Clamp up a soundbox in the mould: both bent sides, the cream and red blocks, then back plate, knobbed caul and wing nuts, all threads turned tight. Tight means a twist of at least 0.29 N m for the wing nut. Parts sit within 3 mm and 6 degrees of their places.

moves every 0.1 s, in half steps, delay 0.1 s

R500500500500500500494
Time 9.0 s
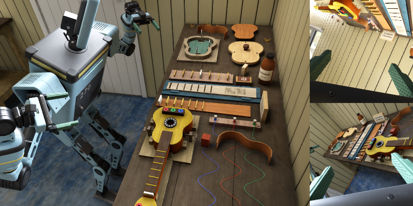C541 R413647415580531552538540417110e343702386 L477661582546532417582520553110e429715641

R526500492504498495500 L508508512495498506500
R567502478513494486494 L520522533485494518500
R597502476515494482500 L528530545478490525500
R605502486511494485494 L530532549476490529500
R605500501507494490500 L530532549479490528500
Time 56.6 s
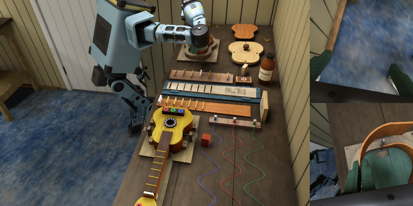C541 R543697662511587548597500477003e544664561 L450867733552584487476500403110e407749716

R456502471501466503500
R473500481500478500500
R492500494500492500500
R500500500
hold
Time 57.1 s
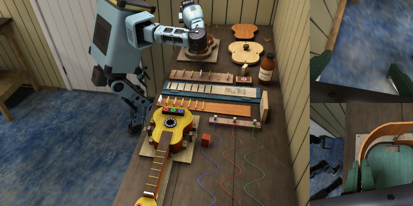C541 R536697657501587549600501497003e541665555 L450867733553584487476500403110e407749716

R500502500
R497518501
R497538501499498502500
R497550501
R498554499
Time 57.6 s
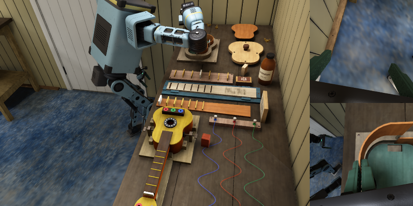C541 R536703657500587549600501498003e541667554 L450867733552584487476500403110e407749716

R498550499
R501540498
R503534499
R503530499e498504499
R500528500
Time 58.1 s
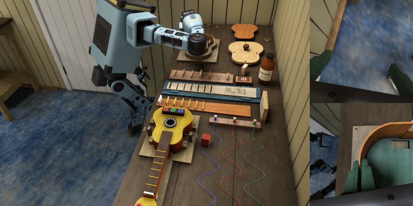C541 R536715657500587549600501498003e540672553 L450867734553584487476500403110e407749716

R498526499
R498526499
R500524500
R500516500
hold
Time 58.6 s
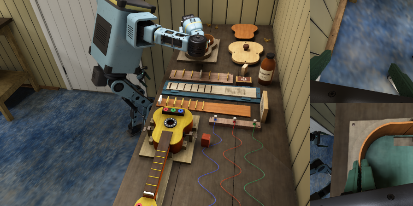C541 R536722657500587549600501498003e539674553 L450867733553584487476500403110e407749716

hold
R499500502500500500517
hold
hold
hold
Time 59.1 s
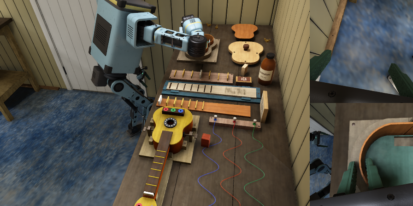C541 R536722657500587549600501498020e539674553 L450867733553584487476500403110e407749716

hold
hold
R500458500
R502418496
R508406488500502500500
R516418479500506500503
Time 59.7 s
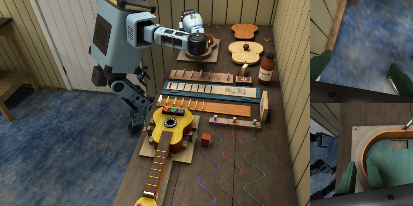C541 R536711657500587549600501498020e540671553 L450867733553584487476500403110e407749716

R527442470500518500500
R535468466498532499500e482480477
R540486461498538499500e477486468
R545494454500538500505
R546500451500538500500
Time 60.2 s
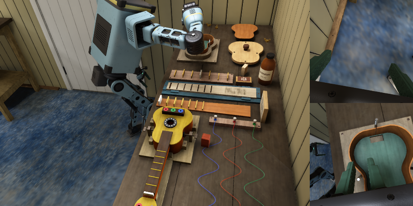C541 R544699648512587547597501474028e535665547 L450867733553584487476500403110e407749716

R547502449500538500503
R548502447500538500500
R548502447498538499503
R548500447499538497500
R545500448499536497500
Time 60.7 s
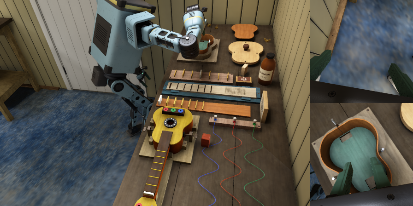C541 R557700634528588540582501442034e527665538 L450867733553584487476500403110e407749716

R546502446500536500500
R548502447500538500505
R548500447498538499500
R546500446498538499503
R545502444500538500500
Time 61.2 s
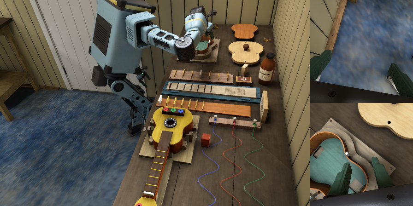C541 R570700619540587527557500418043e522665533 L450867733553584487476500403110e407749716

R545502444501538498503
R546500446499538497500
R546500446498538499500
R544502446500538500500
R544502446500538500505
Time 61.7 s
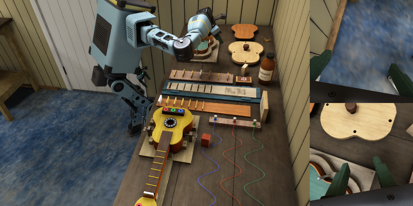C541 R583700604548587511525499403045e520665531 L450867733553584487476500403110e407749716

R544500446499536497500
R544500446498536499503
R543500445498538499500
R543502445498538499503
R543502445500538500500
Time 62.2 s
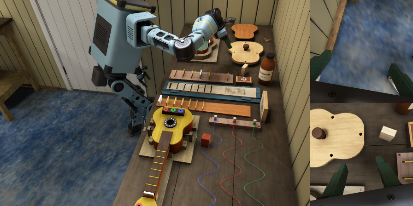C541 R594701589549587494490499401057e521666532 L450867733553584487476500403110e407749716

R543500445501538498500
R542500447499538497500
R542502447498538499505e518498513
R538506449498538499500e519496517 Le498500499
R535510457500536500500
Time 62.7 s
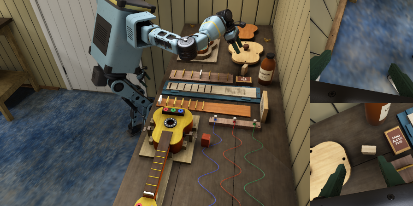C541 R606701575544587477456498410061e525666535 L450867734553584487476500403110e407749717

R530528459500530500500
R526544466499522497500
R517566477498512499500
R509576489500504500497
R502552496
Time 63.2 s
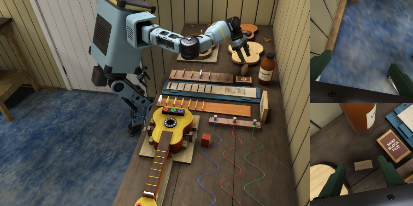C541 R612713566539586467438498422061e528668539 L450867733552584487476500403110e407749716

hold
hold
hold
R502500501
hold
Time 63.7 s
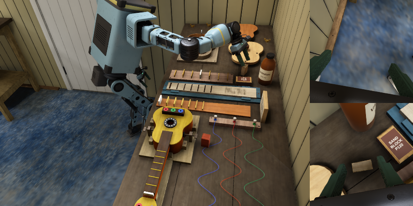C541 R612717566539586468438498421058e528669538 L450867733553584487476500403110e407749716

hold
hold
R499522502
R501544503500502500500
R502546501
R502532501
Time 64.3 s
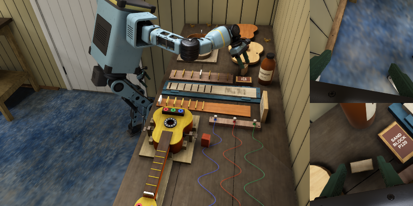C541 R613723566539586467438498422058e528670539 L450867733552584487476500403110e407749716

R498516499
hold
hold
R500500500500500500460
R500500500500500500460
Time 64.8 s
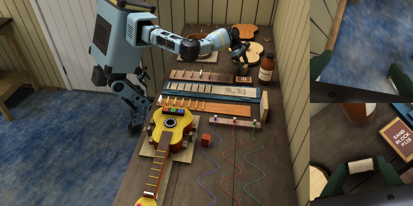C541 R612726566539586467438499422056e528671539 L450867733553584487476500403110e407749716

R500500500500500500460
R500500500500500500490
R500500500500500500490
R500500500500500500490
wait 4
R500458500
R500416500
R500396500
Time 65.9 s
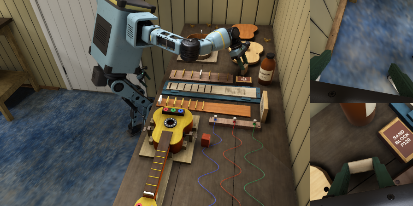C541 R613723566539586467438498422042e528670539 L450868733552584487476500403110e407749716

R498402504
R493410515500498500500
R486420526500492500500
R481446537499480502500
R479470546500468500500
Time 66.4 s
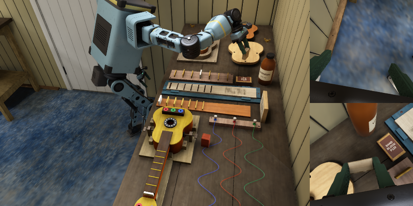C541 R611698569540586469439499420042e529666540 L450867733553584487476500403110e407749716

R476490553500464500500
R474498558500462500500
R471502564500462500500e493494492
R470504566500462500500e494492495 Le501500498
R470504566500464500500
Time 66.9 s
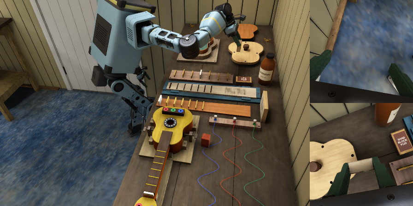C541 R604694584547586483468498405042e527665538 L450868733553584487476500403110e407749717

R468504565502462501500
R468502565502462501500
R468502565500462500500
R468504567500462500500
R466504566500462500500
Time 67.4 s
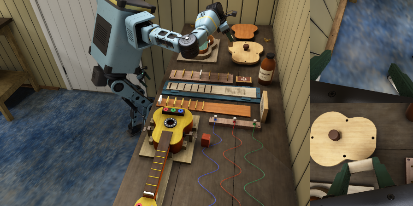C541 R596695601551586500503499400042e527665538 L450867733553584487476500403110e407749716

R467504564499464502500
R467502564501464503500
R468502567502462501500
R466502566500462500500
R466504566500462500500
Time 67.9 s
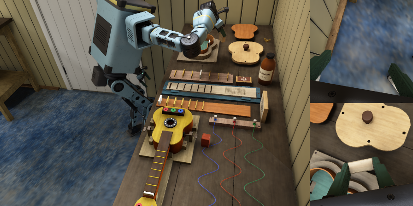C541 R587696619547587518537499407042e530665540 L450867733553584487476500403110e407749716

R467504564500462500500
R465502563502462501500e516496518
R465502563502462501500e518494523
R464502565500462500500
R465504563500464500500
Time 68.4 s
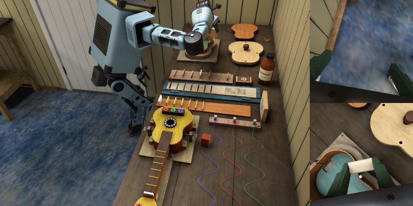C541 R577696636538587533567499426042e535665546 L450867734553584487476500403110e407749716

R465502563502464501500
R465502563502462501500
R465502563500462500500
R463504562500462500500
R463502562500462500500e523498541
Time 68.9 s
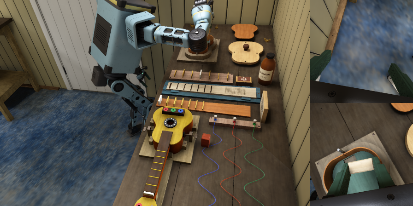C541 R568697654524587544588499453042e541667555 L450867733552584487476500403110e407749716

R465502557500466500500
R479500537500480500500
R492502512502492501500
R500500500
R501500498500500500500
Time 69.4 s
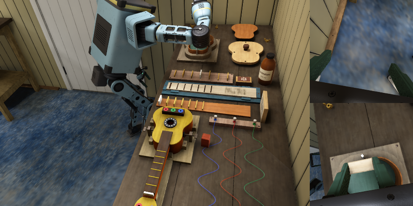C541 R561698665513587549597500476042e545667563 L450868734552584487476500403110e407750716

hold
R500504500
R500524500
R501546498
R501560498
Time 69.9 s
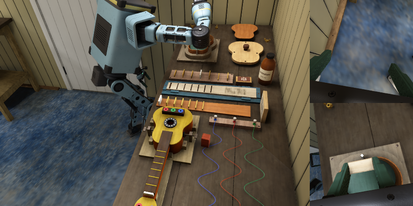C541 R561700665513587548597500476042e545667563 L450867733553584487476500403110e407750716

R500564500
R500564500
R500560500
R500544500
R500528500
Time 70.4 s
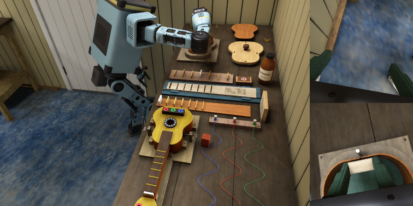C541 R561716665513587548597500476042e544674562 L450867733552584487476500403110e407750716

R500518500
R500516500e500498500
R500510500
hold
hold
